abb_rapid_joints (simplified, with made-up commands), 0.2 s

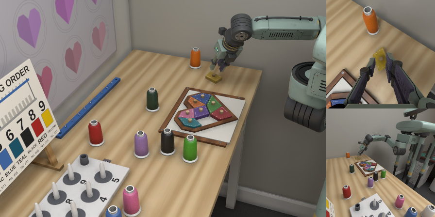R joints 98 101 -80 129 76 -77 -106, 644 -259 71, 45 -28 -85, -61 -79 -7, 25. Torso joints 570. Base. Camera 41 964 829, 47 -67 -58, -83 -56 -2
MoveAbsJ [98.2,101.0,-79.5,129.3,75.8,-77.4,-105.5], v10, fine, tool0;
g_MoveTo 25.0;
Set_torso [570.4];
Set_base [0.0,0.0,0.0];

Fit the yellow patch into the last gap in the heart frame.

MoveAbsJ [93.0,101.9,-80.2,119.1,87.1,-82.3,-112.5], v300, fine, tool0;
Set_base [0.1,0.0,0.0];
